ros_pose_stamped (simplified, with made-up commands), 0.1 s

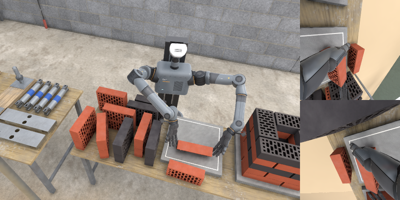R 633 37 225, 88 39 -28, -27 -10 -96, 25, tips 58 103 74, 33 139 102, 6 150 106, -21 141 101. L 631 303 241, 49 -87 6, -22 -6 97, 27, tips 58 -103 74, 33 -140 100, 6 -152 102, -22 -148 91. Base. Camera 1428 -133 1455, -69 -2 -72, -8 100 5
right_pose: {position: {x: 0.6335, y: 0.0369, z: 0.2248}, orientation: {x: -0.668, y: 0.443, z: -0.324, w: 0.503}}
right_gripper: {position: 0.0247}
right_thumb: {thumb_x: 0.0581, thumb_y: 0.1030, thumb_z: 0.0736}
right_index: {index_x: 0.0328, index_y: 0.1386, index_z: 0.1016}
right_middle: {middle_x: 0.0056, middle_y: 0.1497, middle_z: 0.1057}
right_ring: {ring_x: -0.0215, ring_y: 0.1408, ring_z: 0.1010}
left_pose: {position: {x: 0.6313, y: 0.3029, z: 0.2408}, orientation: {x: 0.679, y: 0.099, z: 0.264, w: 0.678}}
left_gripper: {position: 0.0266}
left_thumb: {thumb_x: 0.0580, thumb_y: -0.1031, thumb_z: 0.0742}
left_index: {index_x: 0.0330, index_y: -0.1400, index_z: 0.1001}
left_middle: {middle_x: 0.0056, middle_y: -0.1523, middle_z: 0.1019}
left_ring: {ring_x: -0.0224, ring_y: -0.1483, ring_z: 0.0912}
base: {forward: 0.0000, left: 0.0000, turn_left: 0.000}

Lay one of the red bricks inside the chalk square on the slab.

right_pose: {position: {x: 0.6618, y: 0.0470, z: 0.2254}, orientation: {x: -0.627, y: 0.466, z: -0.320, w: 0.536}}
right_gripper: {position: 0.0254}
right_thumb: {thumb_x: 0.0582, thumb_y: 0.1029, thumb_z: 0.0736}
right_index: {index_x: 0.0329, index_y: 0.1427, index_z: 0.0965}
right_middle: {middle_x: 0.0056, middle_y: 0.1532, middle_z: 0.1011}
right_ring: {ring_x: -0.0195, ring_y: 0.1211, ring_z: 0.1161}
left_pose: {position: {x: 0.6574, y: 0.2726, z: 0.2450}, orientation: {x: 0.636, y: 0.118, z: 0.254, w: 0.719}}
left_thumb: {thumb_x: 0.0583, thumb_y: -0.1029, thumb_z: 0.0736}
left_index: {index_x: 0.0330, index_y: -0.1410, index_z: 0.0981}
left_middle: {middle_x: 0.0056, middle_y: -0.1522, middle_z: 0.1023}
left_ring: {ring_x: -0.0190, ring_y: -0.1195, ring_z: 0.1159}
base: {forward: 0.0001, left: 0.0000, turn_left: 0.000}
